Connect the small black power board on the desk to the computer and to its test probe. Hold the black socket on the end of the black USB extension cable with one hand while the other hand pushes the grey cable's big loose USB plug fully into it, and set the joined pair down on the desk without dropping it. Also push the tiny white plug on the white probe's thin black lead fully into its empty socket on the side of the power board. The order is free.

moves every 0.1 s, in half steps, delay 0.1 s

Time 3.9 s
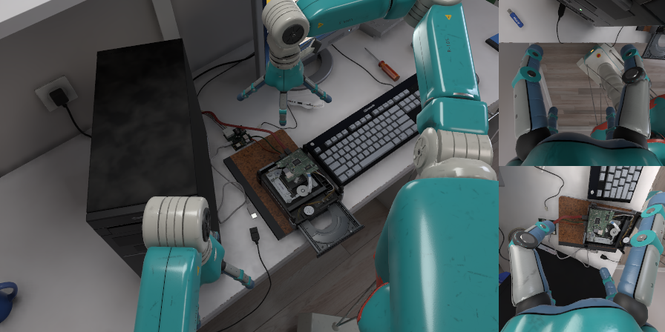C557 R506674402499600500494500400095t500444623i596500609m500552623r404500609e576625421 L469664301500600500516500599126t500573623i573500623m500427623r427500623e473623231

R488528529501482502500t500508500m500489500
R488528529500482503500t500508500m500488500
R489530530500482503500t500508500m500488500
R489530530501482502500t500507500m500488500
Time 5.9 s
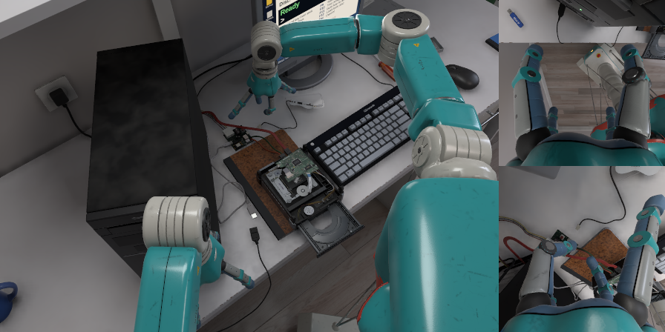C557 R493710429493600499548502413025t500481623i594500611m500519623r406500611e569652423 L469664301500600500516500599126t500573623i573500623m500427623r427500623e473623231

R500530503
R501532502i502500498r498500498
R500532503
R500530503i502500498r498500498
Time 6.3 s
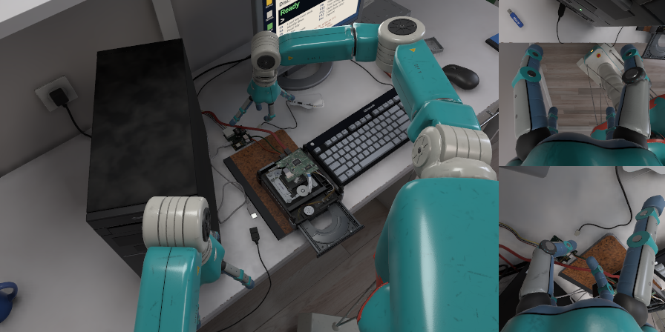C557 R493716429493600499548502413025t500481623i593500612m500519623r407500612e569655423 L469664301500600500516500599126t500573623i573500623m500427623r427500623e473623231

R500528503i502500498r498500498
R501526502i504500496r498500498
R500518500r498500498
R501514502
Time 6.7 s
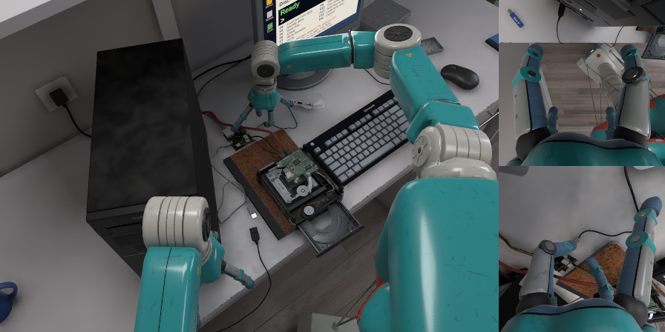C557 R493723430493600499548502413025t500481623i591500613m500519623r409500613e568659422 L469664301500600500516500599126t500573623i573500623m500427623r427500623e473623231

R501510502
R500506500
Rr496500497
R502498499
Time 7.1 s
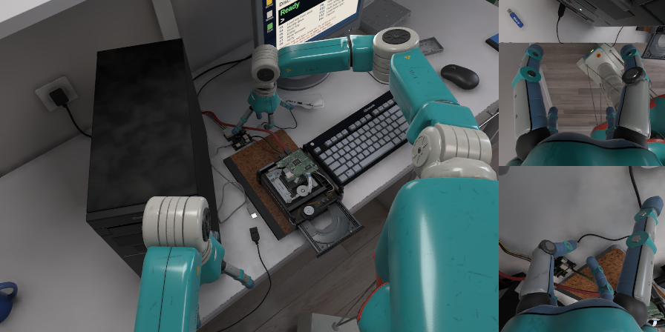C557 R492726430493600499548502412025t500481623i592500612m500519623r410500614e567661422 L469664301500600500516500599126t500573623i573500623m500427623r427500623e473623231

hold
Rr497500497
Rr497500497
Rr497500497
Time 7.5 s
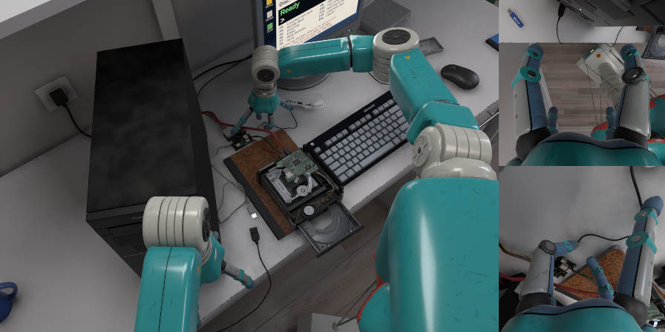C557 R492726430493600499548502412025t500481623i592500612m500519623r407500611e567660422 L469664301500600500516500599126t500573623i573500623m500427623r427500623e473623231

R503496500r498500498
R503494500
hold
Rr498500498
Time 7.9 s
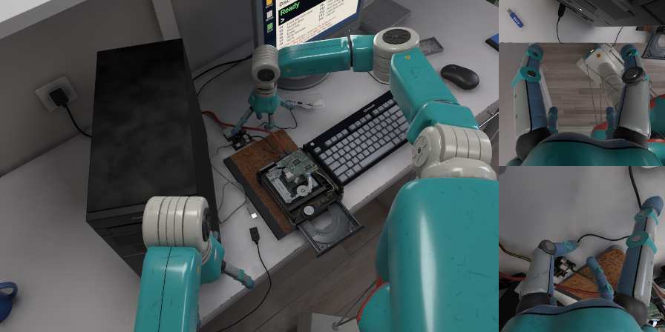C557 R493726430493600499548503412025t500481623i592500612m500519623r408500612e568660422 L469664301500600500516500599126t500573623i573500623m500427623r427500623e473623231

Rr496500496
hold
R500498500
R499502498
